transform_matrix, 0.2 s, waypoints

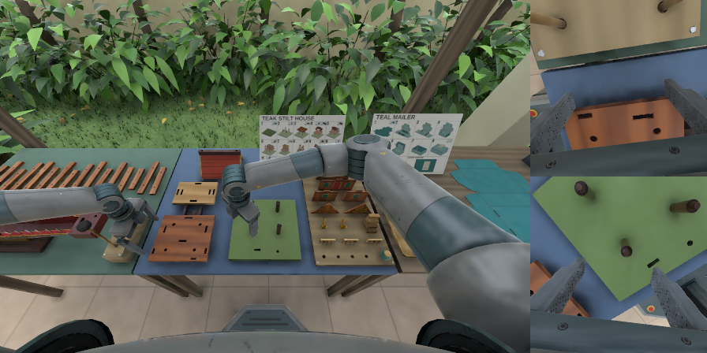R 455 79 888, 0 -1 -100, -69 -72 0, 94. L 444 462 819, 0 0 -100, 100 0 0, 128. Base. Head 0 50. Camera 133 3 1550, 64 0 -77, 0 -100 0
right matrix: 0.720 -0.694 0.001 0.455 -0.694 -0.720 -0.007 0.079 0.006 0.004 -1.000 0.888; gripper: 0.094
left matrix: 0.000 1.000 0.003 0.444 1.000 0.000 0.001 0.462 0.001 0.003 -1.000 0.819; gripper: 0.128
base: 0.000 0.000 0.000
head: 0.000 0.872

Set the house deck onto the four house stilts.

right matrix: 0.435 -0.900 -0.001 0.450 -0.900 -0.435 0.003 0.137 -0.004 0.000 -1.000 0.873; gripper: 0.124
left matrix: 0.013 1.000 0.004 0.445 1.000 -0.013 -0.004 0.462 -0.004 0.004 -1.000 0.819
base: 0.000 -0.001 0.000
